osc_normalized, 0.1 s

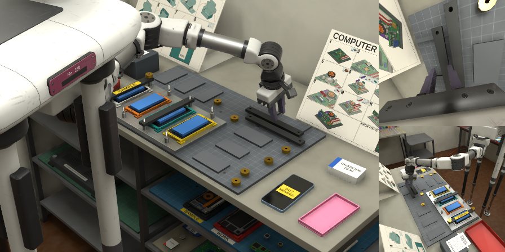R 789 -301 910, 25 -7 -97, -93 26 -26, 28. Base. Camera -774 -891 1929, 73 42 -54, 49 -87 -2

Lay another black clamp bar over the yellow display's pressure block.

[0.000, 0.000, 0.000, 0.000, 0.000, 0.000, 0.49, 0.000, 0.000, 0.000]
